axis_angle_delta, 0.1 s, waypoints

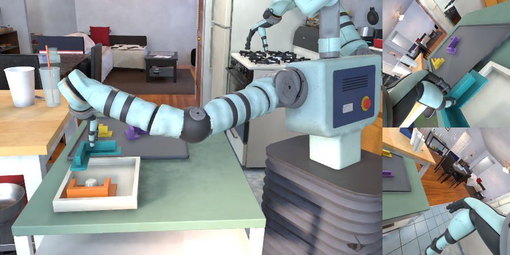R 340 47 1192, 0 0 -100, 100 0 0, 81, tips 13 -10 103, 18 89 104, 3 90 105. L 291 712 972, -1 2 -100, -90 44 1, 8, tips 13 -28 105, 18 -49 106, 4 -49 106. Base. Camera -592 995 1345, 77 -54 -34, -57 -82 2

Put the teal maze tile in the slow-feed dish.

right position: 0.0 0.0 0.0
left position: -0.1 0.2 -2.0; rotation: 0.24 0.49 -0.84 1.1; gripper: 0.0; thumb: 0.1 -1.3 -0.5; index: -0.1 0.9 -0.3; middle: 0.0 0.4 -0.2
base: 0.0 0.0 -0.1
